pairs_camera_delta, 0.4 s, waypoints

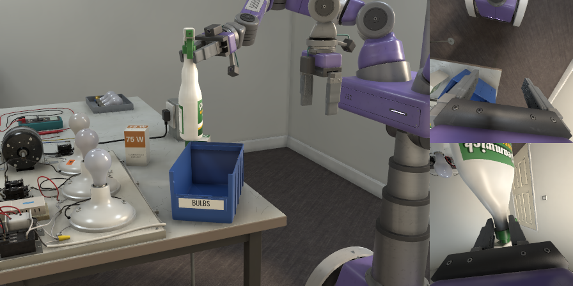R -59 -212 1184, -63 44 -64, 76 18 -63, 32. L 242 -90 1140, 1 95 30, 37 27 -89, 94. Camera 518, -1 -95 -30

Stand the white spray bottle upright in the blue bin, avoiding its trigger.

R: position x=+44 y=+19 z=-37 rotation rx=+0.1 ry=+1.8 rz=+1.0 grip=-32 | L: position x=+1 y=+0 z=+0
